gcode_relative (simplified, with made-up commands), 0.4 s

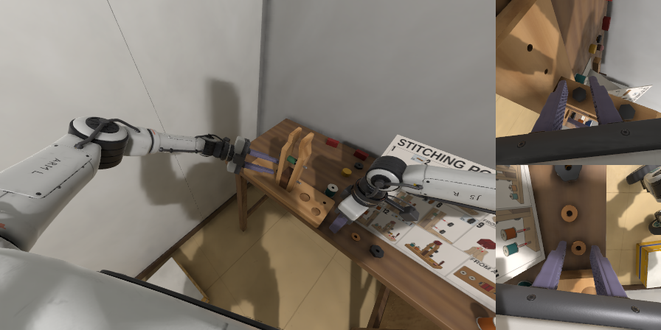R 453 -206 24, 0 0 -100, -75 66 0, 40. L 600 43 82, 20 -91 -36, 44 -24 87, 37. Base. Head 15 47. Camera 147 21 562, 66 18 -73, 26 -97 0

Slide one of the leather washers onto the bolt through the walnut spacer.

T1 G91 G1 X-0.7 Y-0.3 Z-9.6
T2 G91 G1 X-7.6 Y-13.5 Z0.0
